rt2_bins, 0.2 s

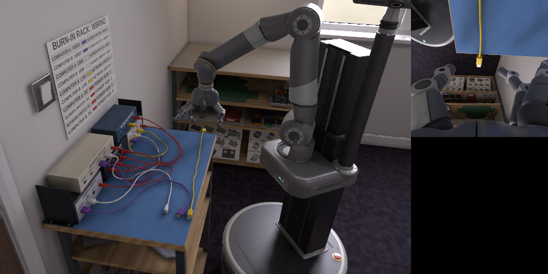R 306 -321 53, -6 -16 -99, 85 -52 3, 95, tips 0 -66 176, 30 125 157, 0 52 178, -30 121 160. Base. Camera 811 855 756, -34 -78 -52, -92 38 3

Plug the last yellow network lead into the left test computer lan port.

0 129 129 126 117 132 127 127 128 132 128 128 128 128 128 122 128 128 128 128 128 128 128
